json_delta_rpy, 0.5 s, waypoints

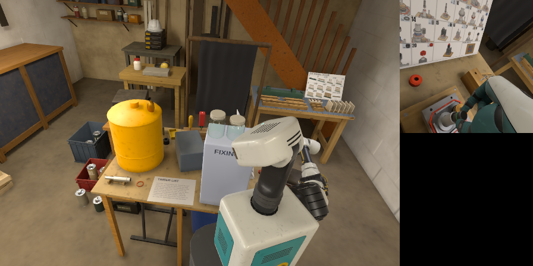R 515 -603 124, 0 0 -100, 100 6 0, 4, tips 15 33 124, 16 59 126, 6 45 63, -10 43 56, -22 42 51. Base. Camera -284 282 1038, 77 -28 -57, -31 -95 5

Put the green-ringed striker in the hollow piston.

{"arm": {"position": {"x": 3.0, "y": 0.0, "z": -6.2}, "rotation": {"roll": 0.1, "pitch": 0.1, "yaw": 6.4}, "grip": 0.00, "thumb": {"thumb_x": 1.4, "thumb_y": 14.9, "thumb_z": -5.0}, "index": {"index_x": 2.1, "index_y": -14.5, "index_z": -5.6}, "middle": {"middle_x": 0.0, "middle_y": 0.0, "middle_z": -0.2}, "ring": {"ring_x": -0.1, "ring_y": 0.3, "ring_z": -0.3}, "little": {"little_x": 0.7, "little_y": -0.8, "little_z": -0.1}}, "base": {"forward": 0.0, "left": -0.1, "turn_left": 0.0}}
